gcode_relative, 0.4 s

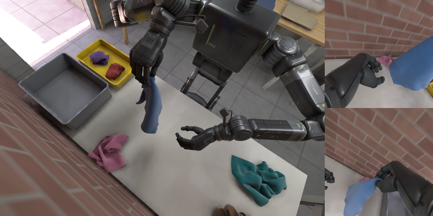R 498 -89 483, 20 10 -97, 98 0 20, 0, tips 17 43 123, 22 57 125, 5 53 124, -12 50 122, -27 52 110. L 498 82 262, 0 -78 -62, -100 0 0, 20, tips 15 -29 125, 21 -65 125, 4 -65 126, -13 -65 121, -28 -67 109. Base. Camera 721 93 892, -38 -20 -90, -59 80 7

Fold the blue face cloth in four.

T2 G91 G1 X0.0 Y0.0 Z0.0 A0.0 B0.0 C0.0 S24.5
T2 M100 (thumb) 0.0 1.4 0.0
T2 M100 (index) -0.1 -1.7 0.0
T2 M100 (middle) 0.0 -1.7 0.0
T2 M100 (ring) 0.0 -1.4 0.0
T2 M100 (little) 0.0 -0.9 0.0
